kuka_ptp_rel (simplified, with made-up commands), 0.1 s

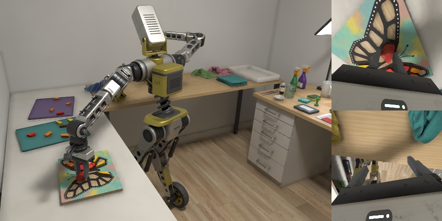R joints -8 110 27 121 -64 95 -142, 321 -337 257, 0 0 -100, 0 -100 0, 110. L joints 75 136 -129 49 135 -64 4, -218 696 46, 0 0 -100, 96 28 0, 33. Torso joints 393. Base. Camera -1119 1179 750, 62 -68 -39, -74 -67 1

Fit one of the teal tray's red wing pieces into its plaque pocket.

L: PTP_REL {A1 0.65, A2 -0.12, A3 -0.37, A4 -0.31, A5 -0.24, A6 0.12, A7 -0.28}
L: GRIP(28.5)
